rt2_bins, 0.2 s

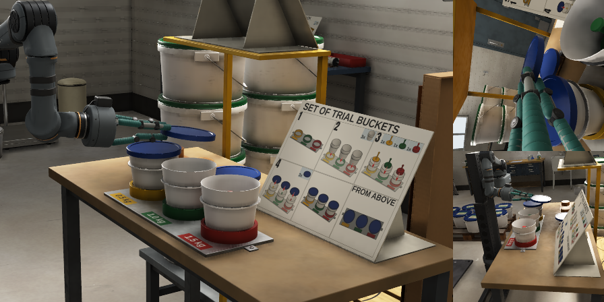R 457 -478 190, 98 -13 -13, -18 -86 -48, 20. Base. Camera -442 -2096 606, 54 80 -25, 83 -56 2

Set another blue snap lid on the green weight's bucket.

0 102 100 128 127 116 125 232 128 128 128
